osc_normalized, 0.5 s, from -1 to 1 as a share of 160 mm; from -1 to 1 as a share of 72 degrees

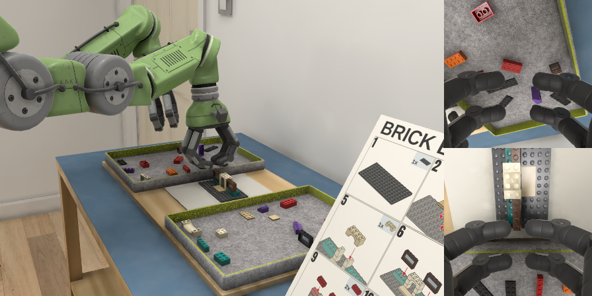R 560 59 52, 5 -14 -99, -100 0 -5, 12, tips 18 -13 131, 18 14 131, -18 14 131, -18 -14 131. L 523 231 101, 22 -11 -97, 42 91 0, 24, tips 19 20 130, 18 -20 131, -18 -20 131, -18 20 131. Base. Camera 113 -865 425, 43 85 -31, 89 -45 1

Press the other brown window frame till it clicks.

[-0.003, -0.037, -0.001, 0.097, 0.036, 0.001, 1.00, 0.000, 0.033, 0.001, 0.000, -0.039, 0.001, 0.000, -0.039, 0.001, 0.000, 0.039, 0.001, 0.001, -0.002, 0.000, 0.000, 0.000, 0.000, 0.62, 0.000, 0.000, 0.000, 0.000, 0.000, 0.000, 0.000, 0.000, 0.000, 0.000, 0.000, 0.000, 0.000, 0.000, 0.000]
